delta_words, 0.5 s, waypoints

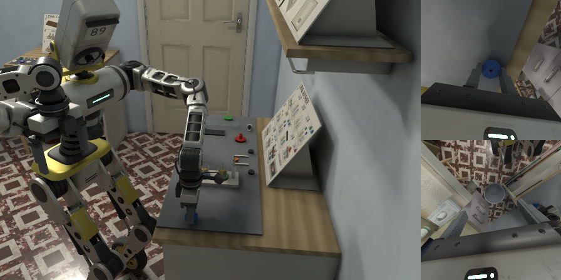R -343 459 710, 0 100 0, 49 0 87, 110. L -45 747 830, 0 100 1, -9 1 -100, 38. Base. Camera 1539, 1 50 87, 100 -2 0

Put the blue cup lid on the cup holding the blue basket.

R right 0 L right 13 up 63 away 81 close 9 B500500500
